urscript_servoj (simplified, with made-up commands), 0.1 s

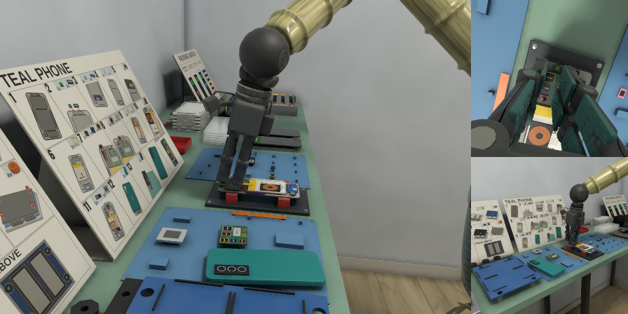R joints 135 0 61 101 -57 -56 62, 626 241 59, 19 7 -98, 35 -94 0, 18. Torso joints 442. Camera 309 859 338, 42 -84 -34, -89 -46 4
servoj([2.3486, 0.0041, 1.0583, 1.7583, -0.9924, -0.9749, 1.0793])
rq_move(215)
set_torso([0.442])

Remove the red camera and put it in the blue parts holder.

servoj([2.3464, 0.0018, 1.0539, 1.7600, -0.9952, -0.9684, 1.0813])
